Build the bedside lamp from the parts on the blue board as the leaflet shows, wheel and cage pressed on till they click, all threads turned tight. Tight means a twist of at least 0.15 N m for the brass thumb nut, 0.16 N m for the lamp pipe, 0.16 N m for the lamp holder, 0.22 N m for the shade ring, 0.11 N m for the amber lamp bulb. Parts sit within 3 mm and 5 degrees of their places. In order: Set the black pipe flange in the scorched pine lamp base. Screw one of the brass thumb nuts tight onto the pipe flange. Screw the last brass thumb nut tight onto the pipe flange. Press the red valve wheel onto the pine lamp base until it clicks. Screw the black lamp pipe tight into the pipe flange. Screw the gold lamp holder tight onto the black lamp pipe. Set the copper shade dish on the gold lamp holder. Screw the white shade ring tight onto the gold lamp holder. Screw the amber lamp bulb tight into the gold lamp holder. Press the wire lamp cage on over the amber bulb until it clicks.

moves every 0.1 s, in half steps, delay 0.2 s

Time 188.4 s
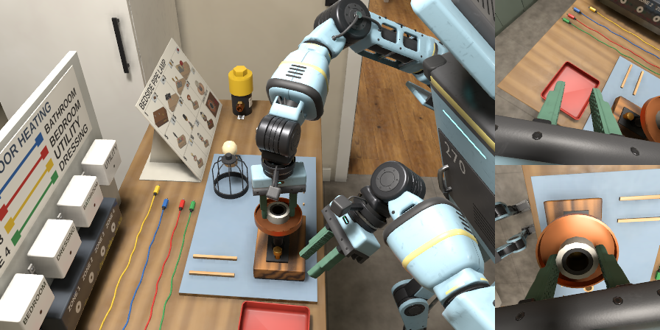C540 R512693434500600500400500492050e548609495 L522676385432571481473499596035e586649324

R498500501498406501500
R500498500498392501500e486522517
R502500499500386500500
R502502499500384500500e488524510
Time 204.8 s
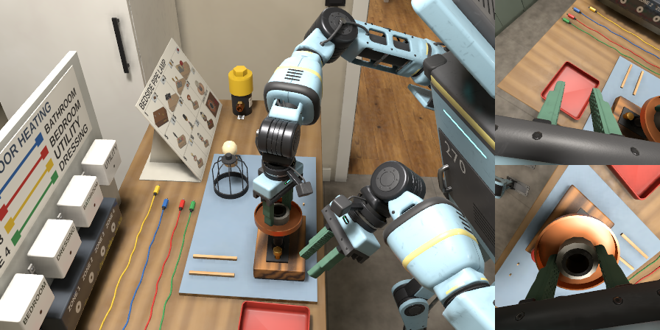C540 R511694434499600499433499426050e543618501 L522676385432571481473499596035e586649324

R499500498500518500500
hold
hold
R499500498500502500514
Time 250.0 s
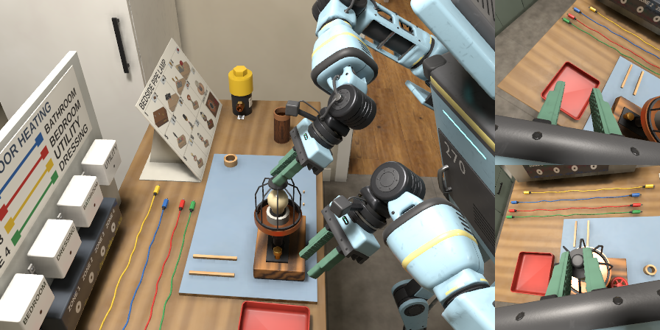C540 R510666434433574491486500599017e549605513 L522676384432571481473499596035e586649324

R500500500500500500500
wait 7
R500500500500500500540
R500500500500500500540
R500500500500500500539
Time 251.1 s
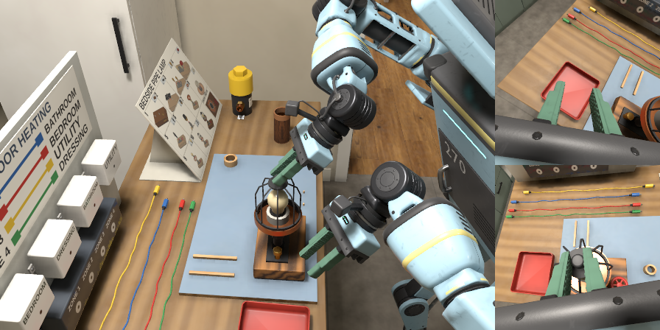C540 R510666434433574491486500599017e549605513 L522676384432571481473499596035e586649324

hold
hold
hold
hold
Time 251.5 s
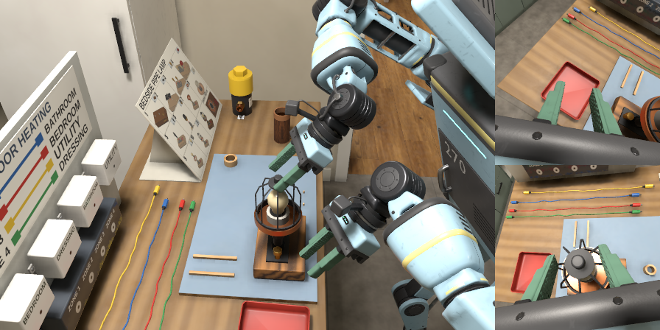C540 R510666434433574491486500599060e549605513 L522676384432571481473499596035e586649324

R508488501
R520468504
R536448508500500503500
R556436516
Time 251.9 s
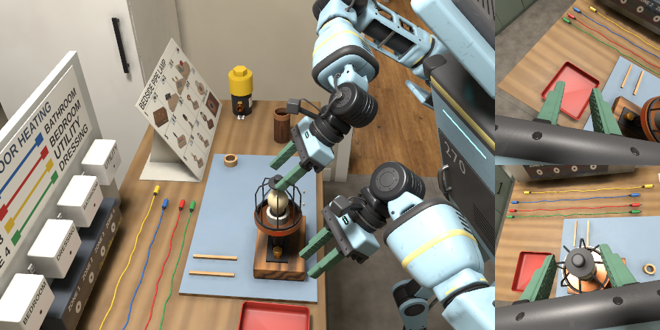C540 R511663434433574490486500599060e550603514 L522676384432571481473499596035e586649324

R569446525500500500500
R574472534e529468531
R560494533e522476526
R542504525
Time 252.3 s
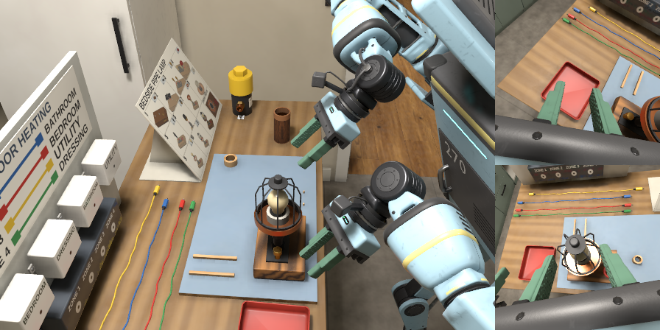C540 R526652439432573490486500599060e556596519 L522676384432571481473499596035e586649324

R523506515
hold
hold
hold
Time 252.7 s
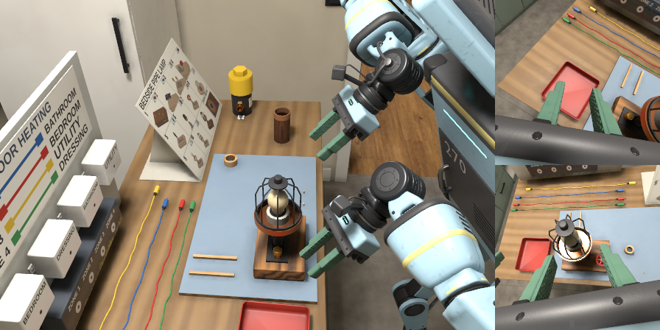C540 R532653443432573490486500599060e558594522 L522676384432571481473499596035e587649324

hold
hold
hold
hold
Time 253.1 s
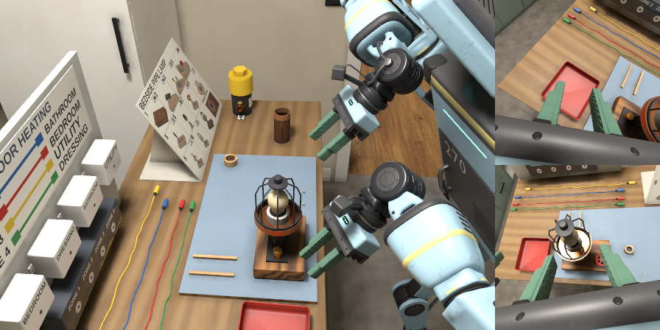C540 R531653443432573491486500599060e558594522 L522676384432571481473499596035e587649324

hold
hold
hold
hold
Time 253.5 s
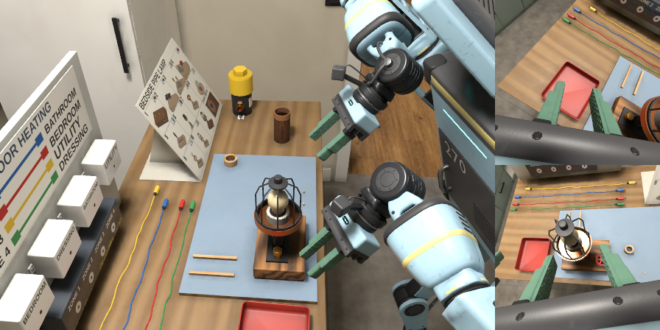C540 R531653443432573491486500599060e558594522 L522676384432571481473499596035e587649324

done
